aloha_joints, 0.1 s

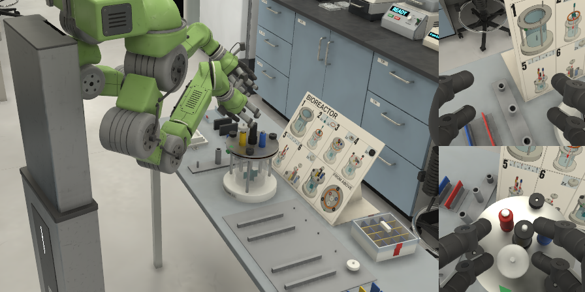R joints -31 -46 82 79 13 -90 135, 502 -10 269, 66 13 -74, 19 -98 0, 37, tips 19 -26 147, 18 27 147, -18 27 147, -18 -26 147. L joints 9 -11 70 55 59 -94 78, 650 158 286, 59 -42 -69, -58 -82 0, 70, tips 18 43 147, 18 -43 147, -18 -43 147, -18 43 147. Torso joints 786. Base. Camera -481 -1223 1033, 51 71 -49, 82 -57 3
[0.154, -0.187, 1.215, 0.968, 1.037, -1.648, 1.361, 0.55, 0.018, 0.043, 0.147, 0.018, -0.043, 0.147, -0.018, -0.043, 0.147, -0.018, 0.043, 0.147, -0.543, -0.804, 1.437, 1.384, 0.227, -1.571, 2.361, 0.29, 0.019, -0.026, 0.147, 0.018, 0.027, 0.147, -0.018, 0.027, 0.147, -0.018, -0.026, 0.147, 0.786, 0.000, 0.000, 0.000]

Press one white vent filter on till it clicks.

[0.154, -0.186, 1.215, 0.968, 1.037, -1.648, 1.360, 0.55, 0.018, 0.043, 0.146, 0.018, -0.043, 0.147, -0.018, -0.043, 0.147, -0.018, 0.044, 0.147, -0.542, -0.798, 1.435, 1.379, 0.227, -1.568, 2.358, 0.15, 0.019, -0.018, 0.146, 0.018, 0.019, 0.147, -0.018, 0.019, 0.147, -0.018, -0.018, 0.147, 0.786, 0.000, 0.000, 0.000]
